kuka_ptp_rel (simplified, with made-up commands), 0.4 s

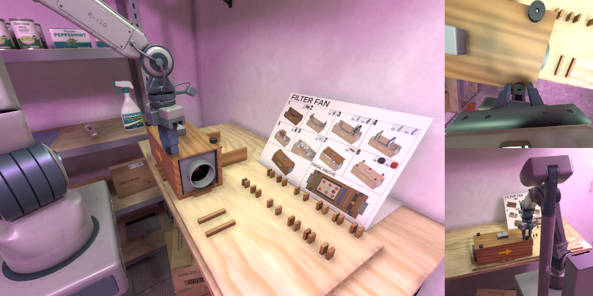R joints 66 -15 72 135 18 51 -21, 354 70 178, 0 0 -100, 24 -97 0, 35. Torso joints 591. Base. Camera 210 -458 416, 46 78 -42, 85 -53 -4

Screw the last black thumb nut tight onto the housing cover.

PTP_REL {A1 -11.94, A2 5.75, A3 -8.32, A4 -0.20, A5 -7.85, A6 -1.34, A7 -38.83}
